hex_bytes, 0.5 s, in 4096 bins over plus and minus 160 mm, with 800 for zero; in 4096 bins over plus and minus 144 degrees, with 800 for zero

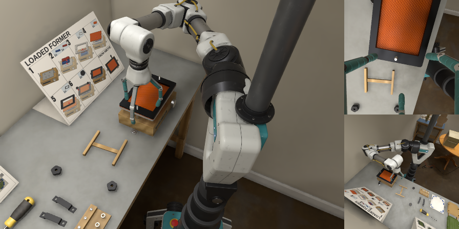R -54 779 704, 1 100 1, 74 0 -68, 125, tips 0 -68 200, 60 34 200, -60 35 200. Base. Camera 930, 7 75 66, 100 -9 0

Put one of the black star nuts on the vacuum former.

1A599F9E48067F64E784A8008F67FF73678A8008CB7897FF800800800
